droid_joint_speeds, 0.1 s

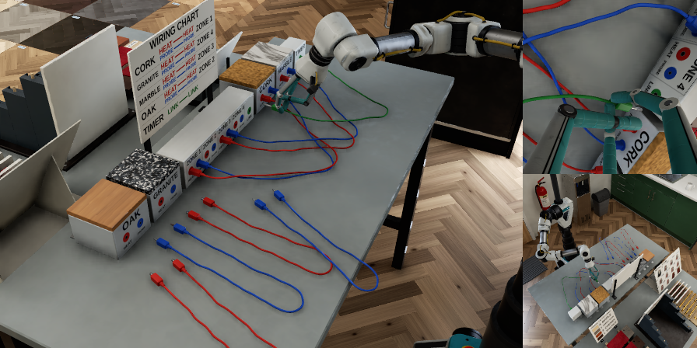R joints 70 48 -70 106 52 -85 65, 710 -264 60, 44 -9 -89, 88 -16 45, 22, tips 0 37 173, 7 4 200, -7 4 200. Torso joints 330. Base. Camera 284 1056 936, 27 -73 -62, -94 -35 0

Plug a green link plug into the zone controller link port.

[-0.02, -0.10, -0.01, -0.19, -0.05, 0.13, -0.13, 0.85, 0.000, 0.000, 0.000, 0.000, 0.000, 0.000, 0.000, 0.000, 0.000, 0.000, 0.000, 0.000, 0.00]
